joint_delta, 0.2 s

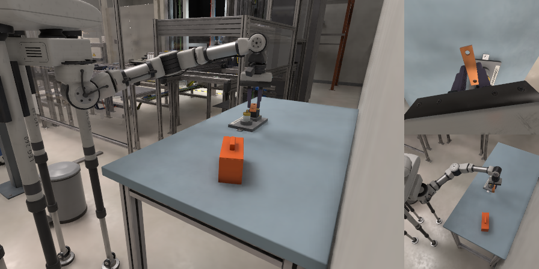R joints -50 103 83 64 82 102 78, 839 186 980, 0 1 -100, -100 6 0, 23. Torso joints 553. Base. Camera 812 -753 1201, -17 92 -35, 98 19 1

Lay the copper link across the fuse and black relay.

R478498503450513502647477 B500500500
